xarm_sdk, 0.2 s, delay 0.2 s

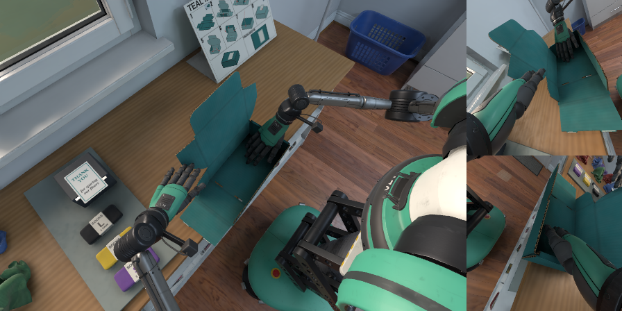R 397 -121 787, -1 -21 -98, 17 96 -21, 31, tips 55 104 74, 26 142 98, 4 158 97, -18 144 99, -40 123 85. L 460 247 882, 6 -16 -98, -39 91 -17, 30, tips 57 -104 74, 27 -143 96, 4 -153 102, -15 -145 98, -40 -123 85. Base. Camera 248 317 1545, 27 -37 -89, -77 -64 3
right.set_servo_cartesian([397.1, -120.5, 787.4, -168.1, 1.5, 170.3])
right.set_gripper_position(277)
right.move_thumb(55.1, 103.7, 74.3)
right.move_index(26.5, 142.4, 97.7)
right.move_middle(4.4, 157.5, 96.7)
right.move_ring(-17.9, 143.7, 98.5)
right.move_little(-40.1, 122.7, 85.3)
left.set_servo_cartesian([459.6, 247.1, 882.4, -170.0, -0.5, -157.0])
left.set_gripper_position(262)
left.move_thumb(57.0, -103.7, 74.0)
left.move_index(26.9, -143.1, 96.4)
left.move_middle(4.1, -153.3, 102.3)
left.move_ring(-15.0, -144.6, 98.5)
left.move_little(-40.0, -122.9, 85.4)
base.move(0.0, 0.0, 0.0)

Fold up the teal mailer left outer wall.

right.set_servo_cartesian([393.4, -128.9, 769.9, -160.9, -0.2, 170.0])
right.set_gripper_position(139)
right.move_index(26.9, 139.6, 101.5)
right.move_middle(2.4, 126.2, 123.0)
right.move_ring(-16.9, 141.8, 100.4)
right.move_little(-40.1, 122.0, 85.9)
left.set_servo_cartesian([489.3, 268.3, 829.4, -170.0, -0.3, -156.7])
left.set_gripper_position(261)
left.move_thumb(56.3, -103.9, 75.0)
left.move_index(27.0, -143.1, 96.3)
left.move_middle(4.1, -154.6, 101.0)
left.move_ring(-18.3, -144.7, 97.2)
base.move(0.1, 0.0, 0.0)
